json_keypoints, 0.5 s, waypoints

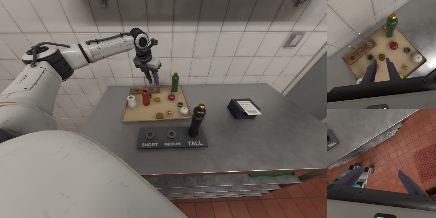R 396 -351 324, 0 0 -100, 0 -100 0, 128. L 586 443 167, 36 6 -93, 17 -99 0, 35. Base. Head 36 43. Camera 137 49 503, 59 43 -68, 59 -81 0
{"right": {"points": [395.7, -351.0, 444.4, 395.8, -276.8, 324.5, 395.8, -424.8, 324.3]}, "left": {"points": [543.2, 435.8, 278.7, 590.8, 416.2, 166.9, 581.4, 470.3, 166.9]}, "base": [0.0, 0.0, 0.000], "head": [0.625, 0.752]}

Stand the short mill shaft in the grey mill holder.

{"right": {"points": [395.8, -350.9, 444.3, 395.8, -276.8, 324.3, 395.8, -424.8, 324.2]}, "left": {"points": [569.1, 543.6, 212.6, 634.7, 549.1, 108.6, 607.9, 597.1, 108.7]}}
